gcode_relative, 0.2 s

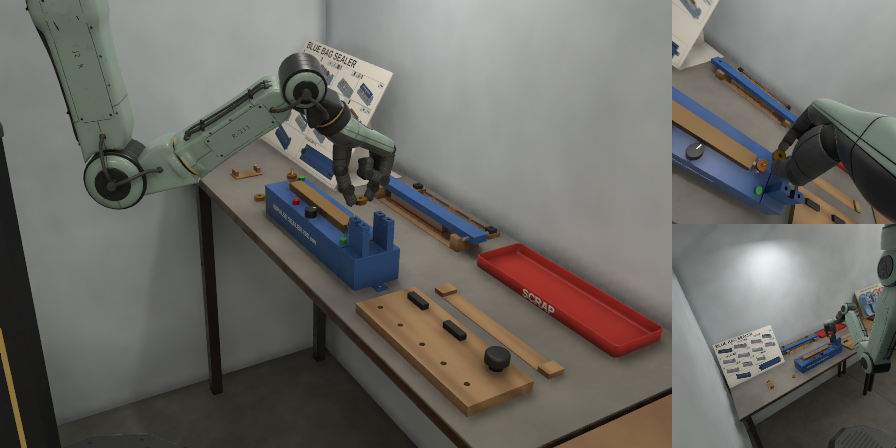R 503 -186 149, 2 -1 -100, 100 -8 2, 8, tips 20 36 149, 21 73 150, 8 54 76, -13 51 67. Base. Camera -225 -1154 671, 51 74 -43, 83 -56 2

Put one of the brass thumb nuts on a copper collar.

G91 G1 X-4.2 Y7.2 Z-11.4 A0.2 B-0.2 C1.1 S0.0
